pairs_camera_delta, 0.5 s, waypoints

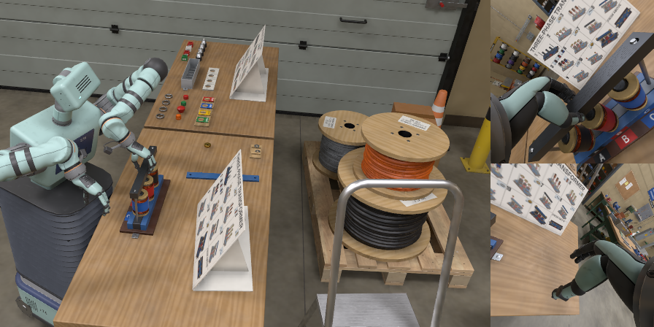R -457 132 1559, -6 81 58, 87 33 -37, 66, tips 12 0 105, 18 79 106, 3 79 105. L -365 23 1831, -2 79 61, -100 -7 6, 22, tips 12 -22 104, 20 -56 105, 5 -56 106. Base. Camera 2085, 6 -82 -58

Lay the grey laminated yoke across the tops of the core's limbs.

R: position x=+0 y=+0 z=+0 rotation rx=-0.1 ry=+0.0 rz=+0.0 grip=-1 thumb thumb_x=+0 thumb_y=+1 thumb_z=+0 index index_x=+0 index_y=-1 index_z=+0 middle middle_x=+0 middle_y=+0 middle_z=+0 | L: position x=-1 y=+9 z=+6 rotation rx=+0.3 ry=-0.3 rz=+0.4 grip=-15 thumb thumb_x=+4 thumb_y=-34 thumb_z=-16 index index_x=-2 index_y=+19 index_z=-7 middle middle_x=-1 middle_y=+18 middle_z=-9 | base forward=+0 left=+0 turn_left=+0.0
